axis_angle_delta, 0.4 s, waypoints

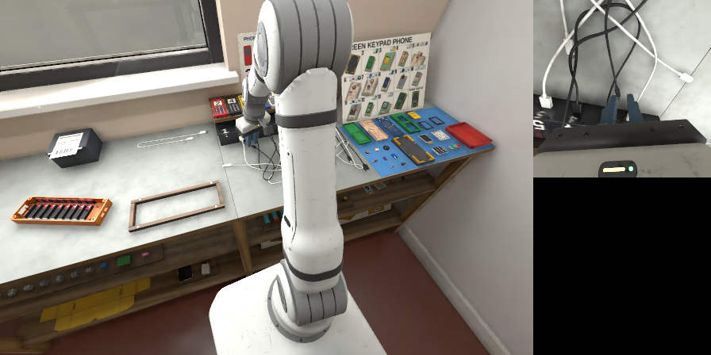R 583 -71 38, 19 4 -98, -24 97 -1, 18. Base. Camera -6 120 572, 59 -25 -77, -39 -92 0

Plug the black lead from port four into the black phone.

position: 0.0 -0.8 -1.0; rotation: 0.25 -0.93 0.27 0.1
base: 0.0 0.0 0.0
